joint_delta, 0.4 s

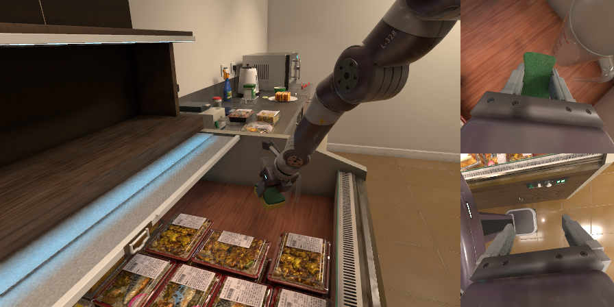R joints -19 8 10 118 37 45 78, 352 10 466, -5 43 -90, 100 7 -2, 94. L joints 41 65 59 20 52 -3 128, 494 571 112, 44 42 -80, 67 -75 -3, 49. Torso joints 869. Camera -264 406 544, 87 33 -37, 34 -94 -3

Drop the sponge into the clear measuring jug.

R499494508493498502504500 L420327763395450339641499 T499
